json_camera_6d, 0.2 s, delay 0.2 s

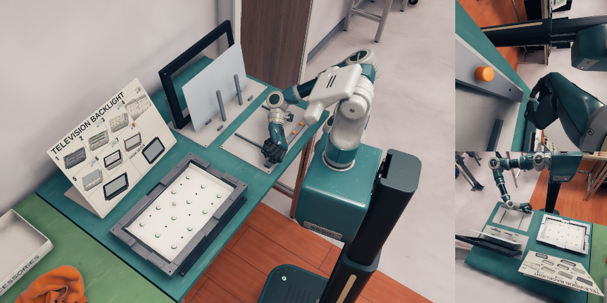R 145 34 1508, -56 79 24, 55 57 -61, 1, tips 17 34 106, 18 57 108, 7 44 68, -10 41 61, -22 40 55. Base. Camera 1205, -1 -65 -76
{"arm": {"position": [0.145, 0.034, 1.508], "rotation": [0.618, 0.206, 0.759, 0.553, 0.573, -0.606], "gripper": 0.001, "thumb": [0.017, 0.034, 0.106], "index": [0.018, 0.057, 0.108], "middle": [0.007, 0.044, 0.068], "ring": [-0.010, 0.041, 0.061], "little": [-0.022, 0.040, 0.055]}, "base": [0.000, 0.000, 0.000]}

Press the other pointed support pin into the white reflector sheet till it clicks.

{"arm": {"position": [0.148, 0.038, 1.512], "rotation": [0.618, 0.206, 0.759, 0.552, 0.574, -0.605], "gripper": 0.000, "thumb": [0.018, 0.038, 0.105], "index": [0.019, 0.053, 0.107], "middle": [0.007, 0.044, 0.068], "ring": [-0.010, 0.041, 0.061], "little": [-0.021, 0.040, 0.055]}, "base": [0.000, 0.000, 0.000]}
